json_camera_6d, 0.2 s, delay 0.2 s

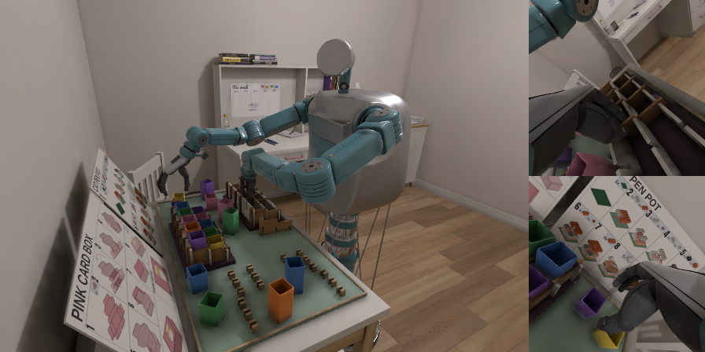R -340 54 1079, -1 93 37, -89 16 -44, 63, tips 15 8 124, 24 85 125, 7 85 125. L -64 83 1105, 0 92 39, 42 35 -84, 8, tips 15 -35 124, 24 -59 126, 6 -58 126. Base. Camera 564, 2 -93 -37
{"right": {"position": [-0.340, 0.054, 1.079], "rotation": [0.465, 0.333, -0.820, -0.885, 0.163, -0.436], "gripper": 0.063, "thumb": [0.015, 0.008, 0.124], "index": [0.024, 0.085, 0.125], "middle": [0.007, 0.085, 0.125]}, "left": {"position": [-0.064, 0.083, 1.105], "rotation": [0.908, -0.165, 0.385, 0.419, 0.354, -0.836], "gripper": 0.008, "thumb": [0.015, -0.035, 0.124], "index": [0.024, -0.059, 0.126], "middle": [0.006, -0.058, 0.126]}, "base": [0.000, 0.000, 0.000]}

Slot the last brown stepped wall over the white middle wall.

{"right": {"position": [-0.336, 0.084, 1.071], "rotation": [0.387, 0.347, -0.854, -0.922, 0.127, -0.366], "gripper": 0.062, "thumb": [0.015, 0.008, 0.124], "index": [0.024, 0.085, 0.125], "middle": [0.007, 0.086, 0.125]}, "left": {"position": [-0.036, 0.062, 1.046], "rotation": [0.918, -0.147, 0.369, 0.398, 0.353, -0.847], "gripper": 0.025, "thumb": [0.015, -0.028, 0.124], "index": [0.024, -0.067, 0.126], "middle": [0.006, -0.066, 0.126]}, "base": [0.000, 0.000, 0.000]}
